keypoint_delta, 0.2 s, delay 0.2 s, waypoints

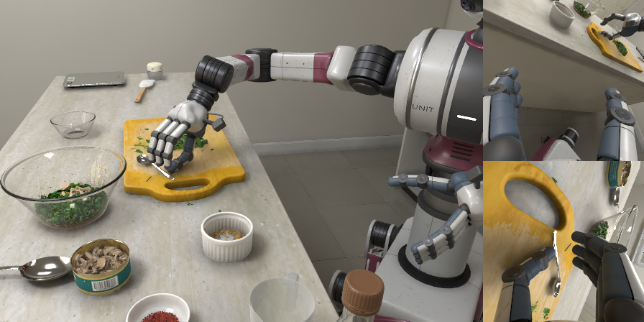R -155 423 830, -42 70 -58, -41 -72 -56, 26, tips 0 -22 144, 23 21 146, 0 21 147, -23 21 147. L 310 423 640, -88 45 13, -9 -43 90, 126, tips 0 76 145, 23 -74 147, 0 -74 147, -23 -74 147. Camera 473, 1 45 89, 100 -2 0

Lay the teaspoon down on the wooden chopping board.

R508498510502503502498497497t500495500i500501500m500501500r500501500 L500500500500501500500500499
